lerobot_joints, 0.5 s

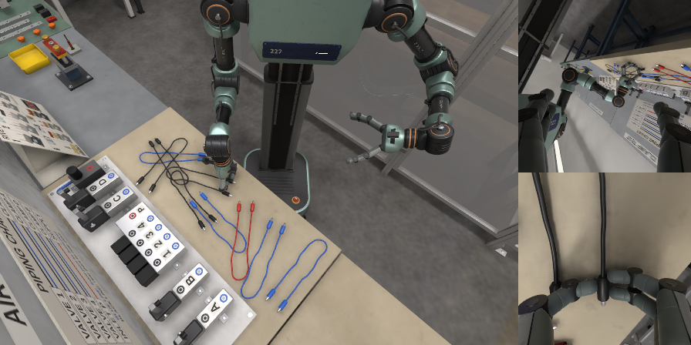R joints -12 1 111 6 -99 -166, 345 -225 819, -1 7 -100, -97 23 2, 11, tips 0 -16 129, 12 11 130, -12 12 131. L joints -14 51 116 -62 86 27, 302 188 1064, -23 -91 -34, 93 -10 -36, 126, tips 0 75 145, 12 -74 147, -12 -74 147. Torso joints 803. Base. Camera 869 -109 1780, -51 0 -86, -4 100 2
{"right_j1.pos": -12.4, "right_j2.pos": 1.3, "right_j3.pos": 111.5, "right_j4.pos": 5.6, "right_j5.pos": -99.3, "right_j6.pos": -165.7, "right_grip.pos": 9, "right_thumb_x.pos": 0.0, "right_thumb_y.pos": -16.4, "right_thumb_z.pos": 129.1, "right_index_x.pos": 11.5, "right_index_y.pos": 11.1, "right_index_z.pos": 130.1, "right_middle_x.pos": -11.5, "right_middle_y.pos": 12.3, "right_middle_z.pos": 130.8, "left_j1.pos": -13.9, "left_j2.pos": 50.9, "left_j3.pos": 116.0, "left_j4.pos": -61.6, "left_j5.pos": 85.8, "left_j6.pos": 27.5, "left_grip.pos": 100, "left_thumb_x.pos": 0.0, "left_thumb_y.pos": 75.1, "left_thumb_z.pos": 145.5, "left_index_x.pos": 11.5, "left_index_y.pos": -74.1, "left_index_z.pos": 146.5, "left_middle_x.pos": -11.5, "left_middle_y.pos": -74.1, "left_middle_z.pos": 146.5, "t1.pos": 803.2, "forward.pos": 0.0, "left.pos": 0.0, "turn_left.pos": 0.0}

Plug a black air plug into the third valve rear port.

{"right_j1.pos": -12.5, "right_j2.pos": 1.4, "right_j3.pos": 111.1, "right_j4.pos": 5.7, "right_j5.pos": -99.0, "right_j6.pos": -165.7, "right_grip.pos": 0, "right_thumb_x.pos": 0.0, "right_thumb_y.pos": 2.8, "right_thumb_z.pos": 117.1, "right_index_x.pos": 11.5, "right_index_y.pos": -3.5, "right_index_z.pos": 121.0, "right_middle_x.pos": -11.5, "right_middle_y.pos": -4.0, "right_middle_z.pos": 121.3, "left_j1.pos": -13.9, "left_j2.pos": 50.8, "left_j3.pos": 116.0, "left_j4.pos": -61.6, "left_j5.pos": 85.8, "left_j6.pos": 27.5, "left_grip.pos": 100, "left_thumb_x.pos": 0.0, "left_thumb_y.pos": 75.2, "left_thumb_z.pos": 145.4, "left_index_x.pos": 11.5, "left_index_y.pos": -74.1, "left_index_z.pos": 146.5, "left_middle_x.pos": -11.5, "left_middle_y.pos": -74.1, "left_middle_z.pos": 146.5, "t1.pos": 803.1, "forward.pos": 0.0, "left.pos": 0.0, "turn_left.pos": 0.0}
